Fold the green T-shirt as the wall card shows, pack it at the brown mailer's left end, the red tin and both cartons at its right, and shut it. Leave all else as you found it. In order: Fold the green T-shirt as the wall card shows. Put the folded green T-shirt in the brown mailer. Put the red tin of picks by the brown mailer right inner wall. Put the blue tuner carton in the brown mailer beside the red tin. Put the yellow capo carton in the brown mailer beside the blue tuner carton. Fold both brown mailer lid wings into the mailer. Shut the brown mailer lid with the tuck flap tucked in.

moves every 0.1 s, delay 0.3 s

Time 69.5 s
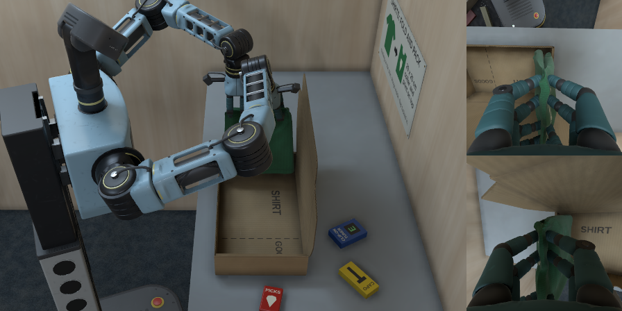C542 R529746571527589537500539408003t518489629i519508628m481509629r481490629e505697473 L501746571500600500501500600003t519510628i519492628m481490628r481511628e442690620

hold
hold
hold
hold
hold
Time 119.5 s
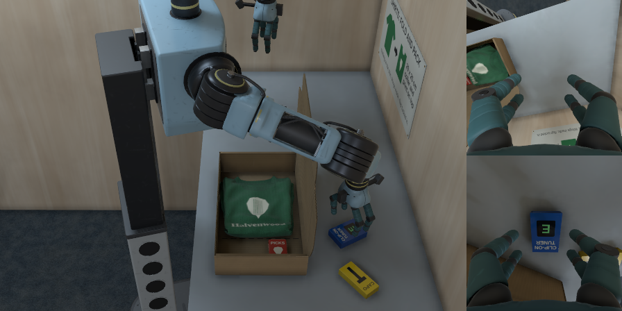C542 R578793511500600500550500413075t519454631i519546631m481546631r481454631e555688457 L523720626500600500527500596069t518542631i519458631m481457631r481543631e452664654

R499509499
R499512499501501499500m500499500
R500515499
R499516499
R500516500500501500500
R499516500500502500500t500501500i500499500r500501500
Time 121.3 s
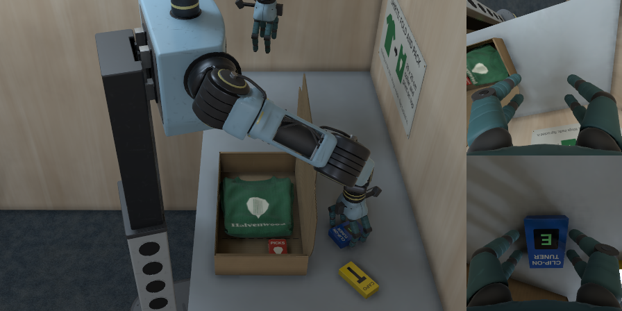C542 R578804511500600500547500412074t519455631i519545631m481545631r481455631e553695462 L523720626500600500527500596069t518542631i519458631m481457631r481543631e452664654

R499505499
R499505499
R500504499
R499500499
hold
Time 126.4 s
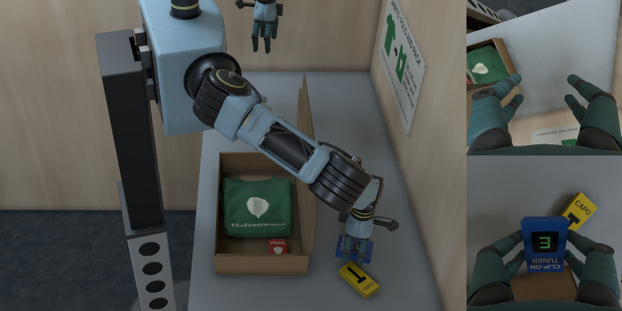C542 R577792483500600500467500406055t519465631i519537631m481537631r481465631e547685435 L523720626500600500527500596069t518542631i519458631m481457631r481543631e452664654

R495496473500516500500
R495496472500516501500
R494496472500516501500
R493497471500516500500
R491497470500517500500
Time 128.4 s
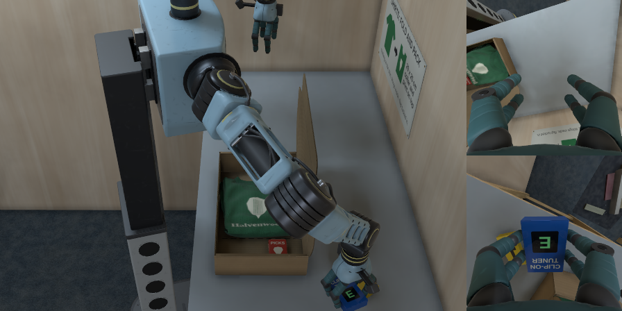C542 R565787447500600500409500459055t519465631i519537631m481537631r481465631e526676413 L523720626500600500527500596069t518542631i519458631m481457631r481543631e452664654

hold
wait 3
R494498496500506500500
R489497493500511500500
R484496492500514500500
R482495494500514500500
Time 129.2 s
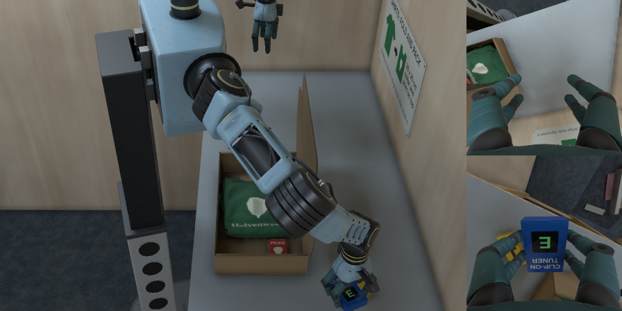C542 R566787447500600500409500459055t519465631i519537631m481537631r481465631e526676413 L523720626500600500527500596069t518542631i519458631m481457631r481543631e452664654

R479494496500512500500
R475493498500510500500
R470493498500509500500
R466493499500508500500
R462493499501508500500
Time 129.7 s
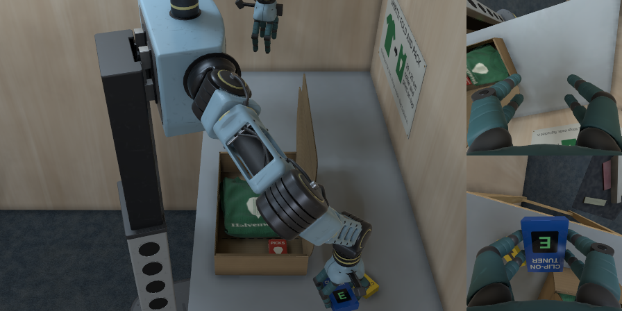C542 R560785445500600500403500475055t519465631i519537631m481537631r481465631e522674410 L523720626500600500527500596069t518542631i519458631m481457631r481543631e452664654

R461493499501508500500
R461493499501508500500
R462494499500508501500
R465495500500507501500
R468496501500506501500
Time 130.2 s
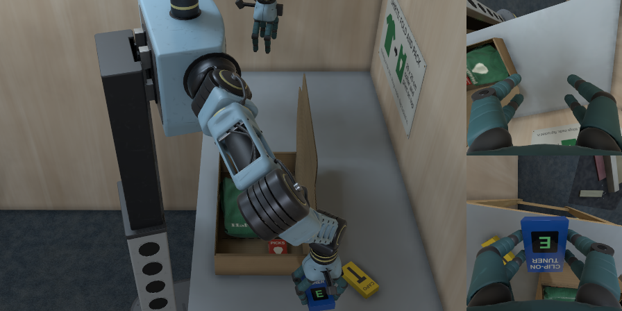C542 R546783445501600500401501487055t519465631i519537631m481537631r481465631e514669406 L523720626500600500527500596069t518542631i519458631m481457631r481543631e452664654

R471497505
R473498509500502500500
R474499516500501500500
R475499521500501500500
R475499526
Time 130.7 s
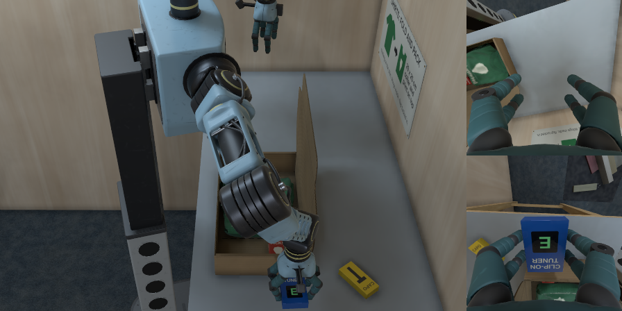C542 R531780445500600500400500497055t519465631i519537631m481537631r481465631e507665404 L523720626500600500527500596069t518542631i519458631m481457631r481543631e452664654

R476499529500501500500
R477499532500501500500
R479499534
R481499534501501500500
R483499534
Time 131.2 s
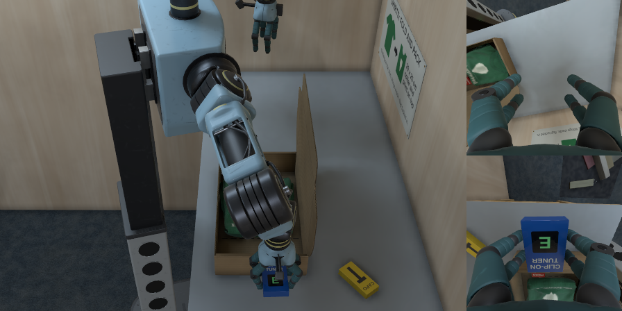C542 R522780454500600500400500499055t519465631i519537631m481537631r481465631e509668405 L523720626500600500527500596069t518542631i519458631m481457631r481543631e452664654

R484499534501501501500
R486499534
R487500536
R488500538500500500500
R489500539
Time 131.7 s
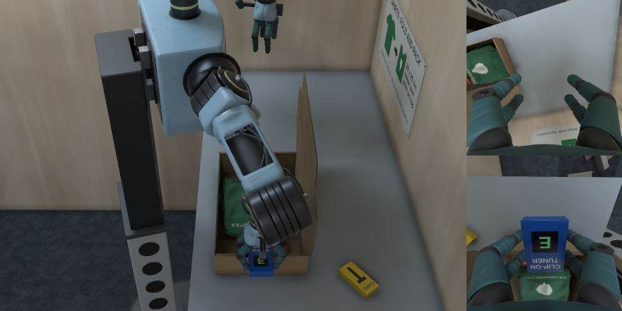C542 R514780470500600500400500500055t519465631i519537631m481537631r481465631e520679410 L523720626500600500527500596069t518542631i519458631m481457631r481543631e452664654

R489500539
R491501536
R491501532
R494502524
R495505517
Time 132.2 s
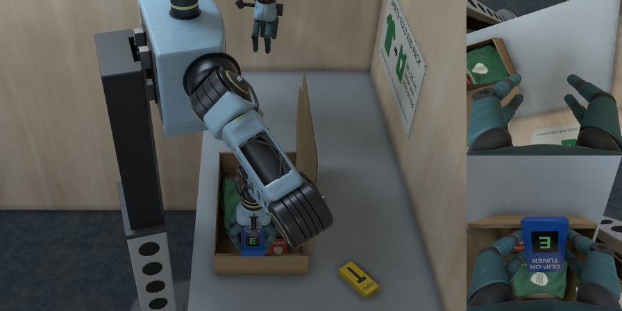C542 R510780484500600500400500500055t519465631i519537631m481537631r481465631e529690419 L523720626500600500527500596069t518542631i519458631m481457631r481543631e452664654

R497512510
R497519505
R499522501
R499521500
R499514499
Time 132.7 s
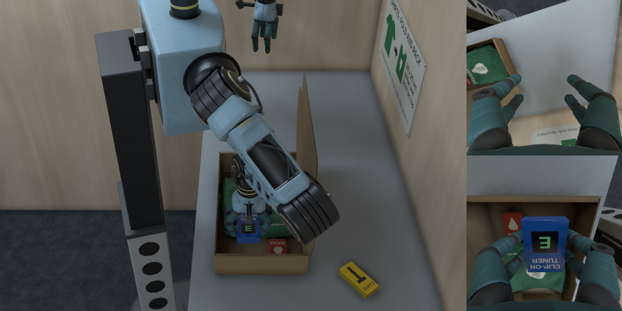C542 R508782495500600500400500500055t519465631i519537631m481537631r481465631e533699428 L523720626500600500527500596069t518542631i519458631m481457631r481543631e452664654

hold
hold
hold
hold
hold
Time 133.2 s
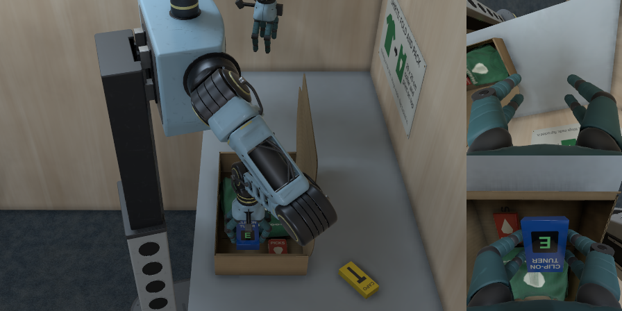C542 R507789495500600500400500500055t519465631i519537631m481537631r481465631e533702431 L523720626500600500527500596069t518542631i519458631m481457631r481543631e452664654

R500500499
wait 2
R500503498e503499503
R500506497
R500510497
R500513497
R500516497
R500517497500500499500
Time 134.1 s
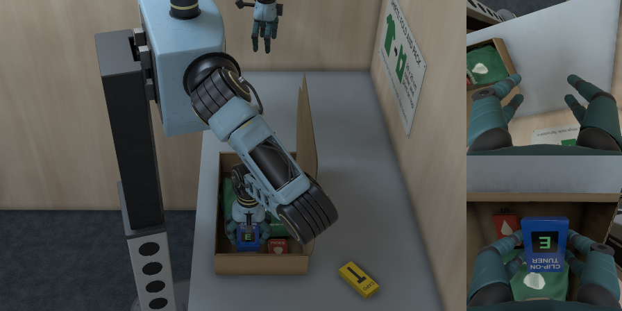C542 R508791495500600500400500500055t519465631i519537631m481537631r481465631e533702431 L523720626500600500527500596069t518542631i519458631m481457631r481543631e452664654

R500518498
R500518498
R500518499
R500517499
R500514499
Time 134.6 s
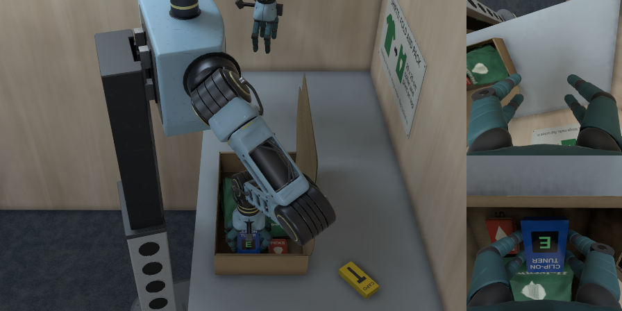C542 R508798494501600500400501500055t519465631i519537631m481537631r481465631e532705433 L523720626500600500527500596069t518542631i519458631m481457631r481543631e452664654

R500510499
R500506499
hold
hold
hold
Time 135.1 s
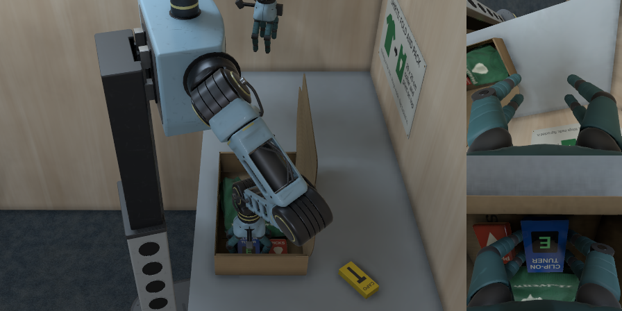C542 R508804494501600500400501500055t519465631i519537631m481537631r481465631e532707434 L523720626500600500527500596069t518542631i519458631m481457631r481543631e452664654

hold
R501499500
R502499500
R504500500
R505500500500500501500
R507500500
R507499500
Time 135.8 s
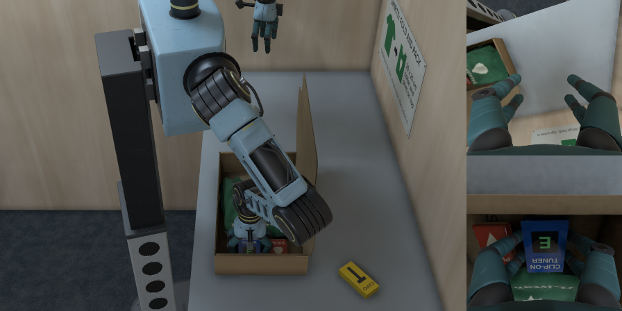C542 R509804494501600500400501500055t519465631i519537631m481537631r481465631e532707435 L523720626500600500527500596069t518542631i519458631m481457631r481543631e452664654

R507500499
R507500499
R507500499
R507500499
R507500499e505497503
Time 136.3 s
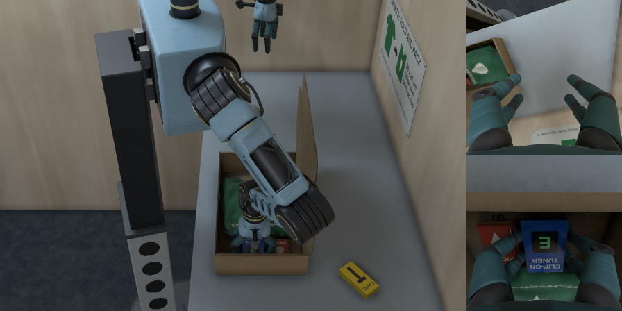C542 R512804494500600500400500500055t519466631i519537631m481537631r481466631e533706435 L523720626500600500527500596069t518542631i519458631m481457631r481543631e452664654

R507500500
R507499500
R507499500
R507499499
R507500499
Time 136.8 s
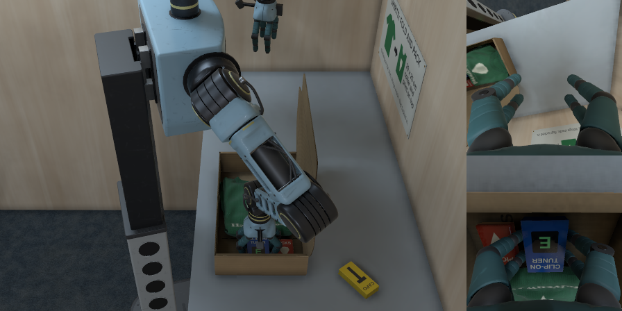C542 R515804494500600500400500500055t519466631i519537631m481537631r481466631e534705435 L523720626500600500527500596069t518542631i519458631m481457631r481543631e452664654

R506500499
R505500500
R504500500
hold
hold
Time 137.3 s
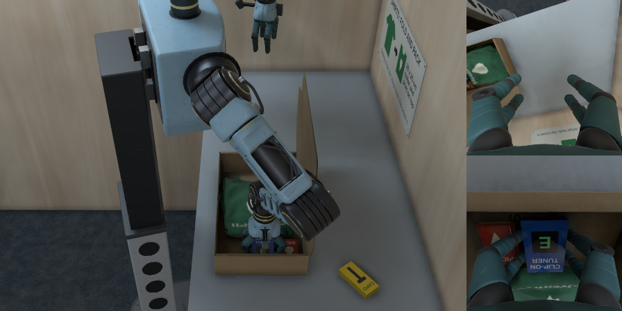C542 R518804494500600500400500500055t519466631i519537631m481537631r481466631e535704435 L523720626500600500527500596069t518542631i519458631m481457631r481543631e452664654

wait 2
R499500499
R499501499
R499502499
R499503499
R499503499
R499504499
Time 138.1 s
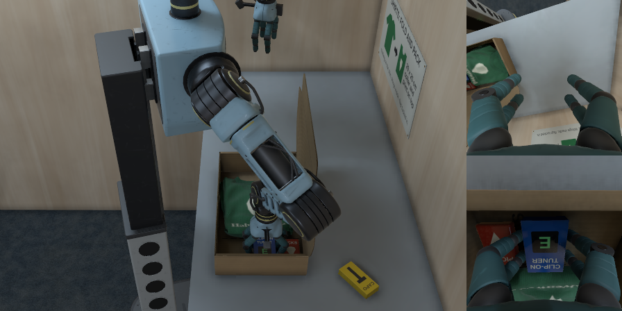C542 R519804494500600500400500500055t519466631i519537631m481537631r481466631e535704435 L523720626500600500527500596069t518542631i519458631m481457631r481543631e452664654

R499500499
hold
hold
hold
hold
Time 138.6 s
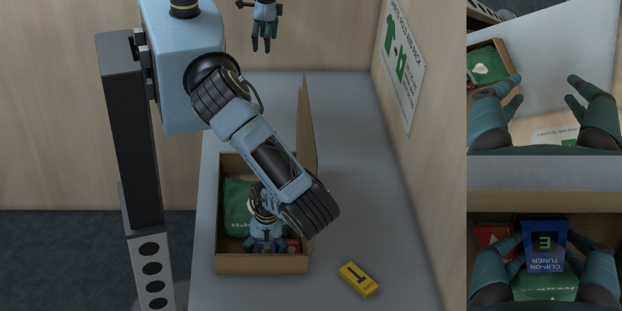C542 R519805494500600500400500500055t519466631i519537631m481537631r481466631e535704435 L523720626500600500527500596069t518542631i519458631m481457631r481543631e452664654

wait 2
Rt500504500i500492499m500493499r500507499
R500500499499500500500t500501500i500498500m500498500r500502500
Rt500499500i500501500m500501500r500499500
Rt500497500i500504500m500503500r500496500
Rt500494500i500505500m500505500r500493500
Rt500493500i500505500m500505500r500493500
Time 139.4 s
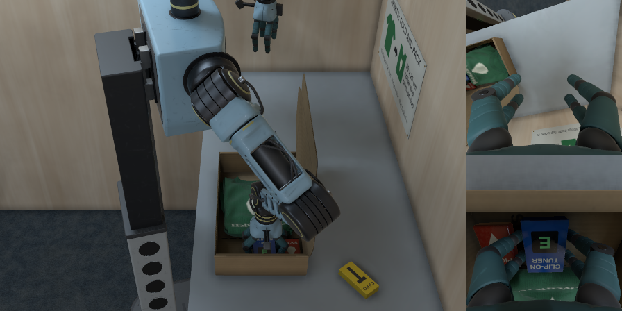C542 R519805494500600500400500500056t519465631i519537631m481537631r481465631e535704435 L523720626500600500527500596069t518542631i519458631m481457631r481543631e452664654

Rt500496500i500502500m500503500r500493500
Rm500501500r500495500
Rm500499500r500497500
Rr500501500
hold
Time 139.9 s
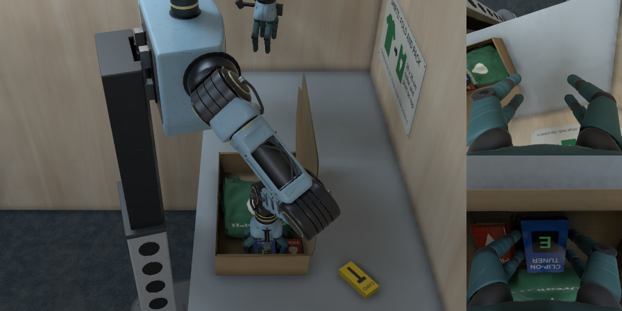C542 R519805494500600499400500500068t519458631i519542631m481542631r481458631e535704435 L523720626500600500527500596069t518542631i519458631m481457631r481543631e452664654

hold
R499497500501500499500
R498494500
R498489500
R499486499
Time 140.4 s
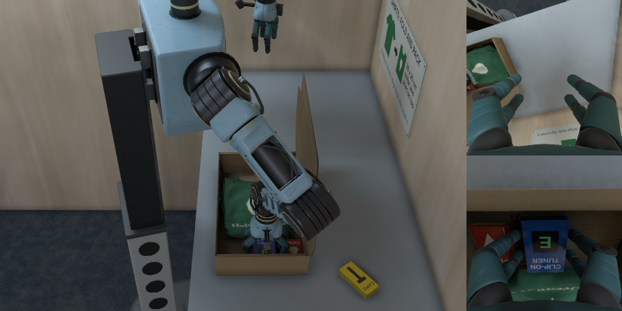C542 R519805494500600499400500500068t519458631i519542631m481542631r481458631e535704435 L523720626500600500527500596069t518542631i519458631m481457631r481543631e452664654

R499483499
R499484499t500504500i500496500m500496500r500504500
R498488499i500495500m500494500r500506500
R497492500t500505500m500496500r500505500
R495495500t500504500i500495500m500496500r500505500
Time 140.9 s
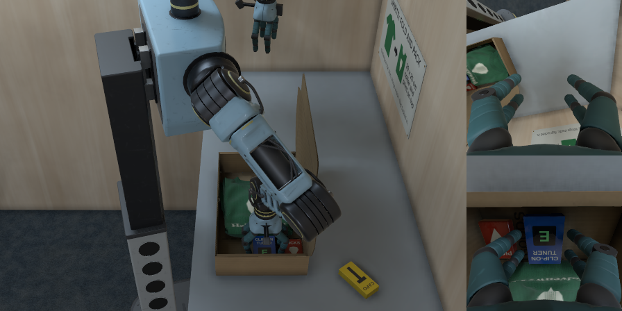C542 R519800494501600500400501500068t519458631i519542631m481542631r481458631e535702433 L523720626500600500527500596069t518542631i519458631m481457631r481543631e452664654

R493496500t500504500i500495500m500495500r500505500
R491498499t500504500
R490499499t500502500m500497500
R490500499t500506499i500492499m500492499r500508499
R490500499t500505500i500495500m500495500r500505500
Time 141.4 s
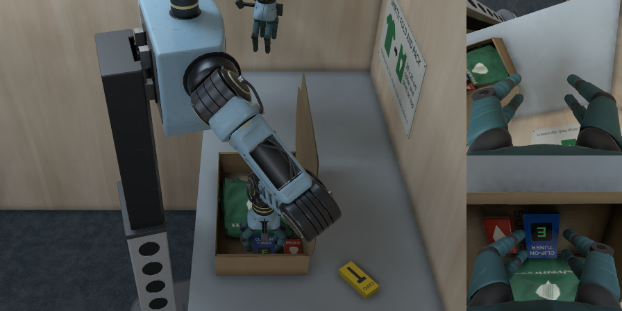C542 R517797494501600500400501500054t519465631i519535631m481535631r481465631e535701432 L523720626500600500527500596069t518542631i519458631m481457631r481543631e452664654

R489500499i500495500m500495500r500505500
R489500499t500504500i500495500m500495500r500504500
R489500499t500504500i500495500m500495500r500504500
R490500499t500506500i500495500m500495500r500504500
R490500499i500495500m500495500r500504500
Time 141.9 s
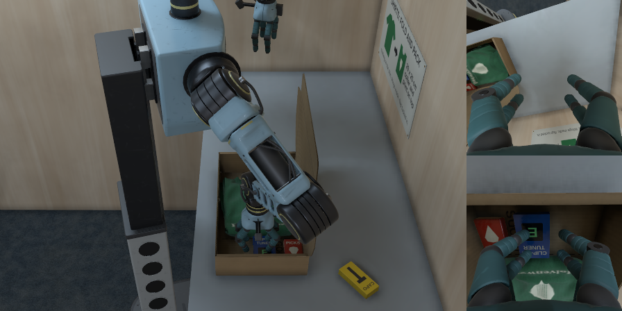C542 R513797494501600500400501500041t519471631i519528631m481528631r481472631e533703432 L523720626500600500527500596069t518542631i519458631m481457631r481543631e452664654

R490500499t500509500i500495500m500495500r500506500
R489500499t500504500i500495500m500495500r500504500e500502503
R489501500t500505500i500495500m500495500r500509500
R490501500t500504500i500495500m500495500r500504500
R492503499i500495500m500495500r500504500
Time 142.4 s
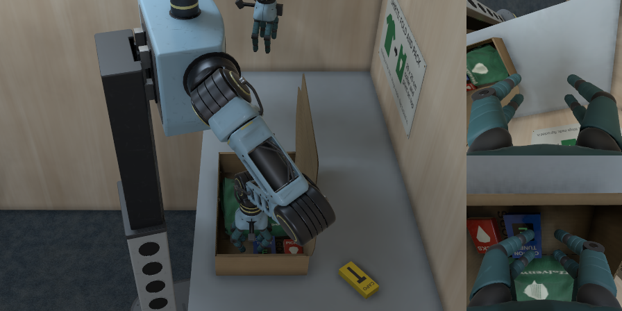C542 R509797494501600500400501500026t519480631i519522631m481522631r481478631e532704432 L523720626500600500527500596069t518542631i519458631m481457631r481543631e452664654

R493503499t500504500i500495500m500495500r500504500
R495504499t500504500i500495500m500495500r500504500
Rt500504500i500495500m500495500r500504500
R498501499t500504500i500496500m500496500r500504500
Rt500501500r500502500
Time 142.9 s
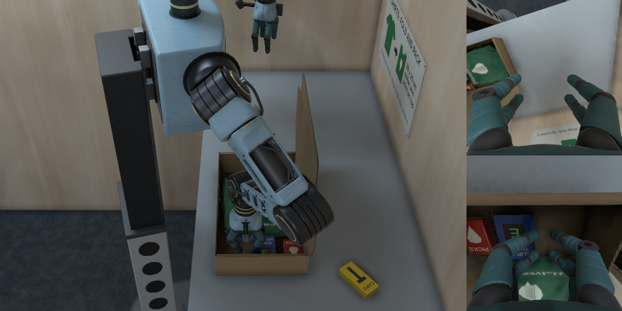C542 R506798494501600500400501500014t519485631i519515631m481515631r481484631e532705433 L523720626500600500527500596069t518542631i519458631m481457631r481543631e452664654

Rt500504498i500493497m500493497r500507497
Rt500501499i500498499m500498499r500502499
Rt500504499i500494498m500494498r500506498
R499502499t500504499i500493498m500494498r500506498
R500507499
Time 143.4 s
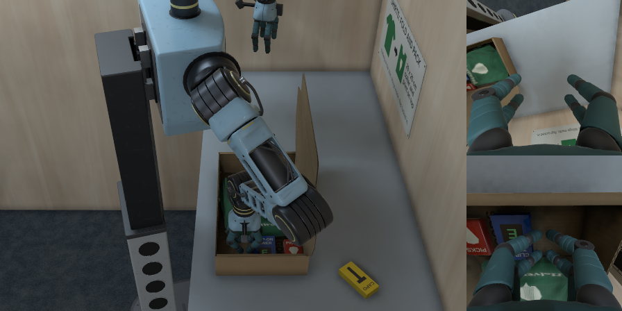C542 R505798494501600500400501500003t519490630i519509630m481508630r481490630e532705433 L523720626500600500527500596069t518542631i519458631m481457631r481543631e452664654

R500510500t500497502i500504502m500504502r500496502
R500512500t500498502r500497502
R501511499
R503508499
R506504499
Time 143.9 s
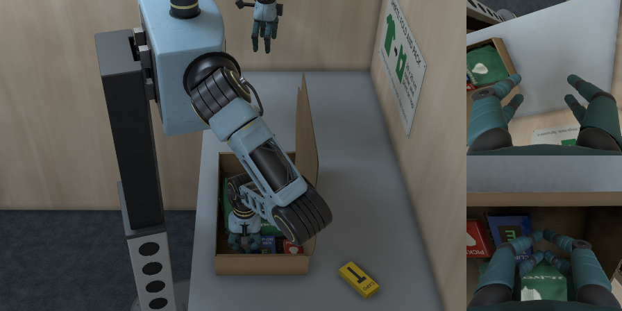C542 R505800494501600500400501500000t519491630i519507630m481507630r481492630e531706434 L523720626500600500527500596069t518542631i519458631m481457631r481543631e452664654

R508501500
R510501499
R511500499t500499500
R510500499
R508500500
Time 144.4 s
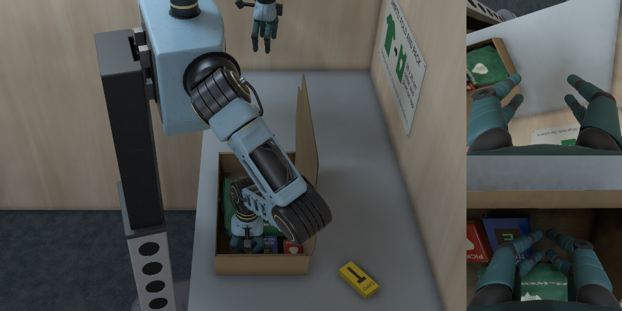C542 R507803494500600500400500500003t519491631i519510631m481510631r481490631e531707435 L523720626500600500527500596069t518542631i519458631m481457631r481543631e452664654

hold
R502500499
R500500499
hold
hold
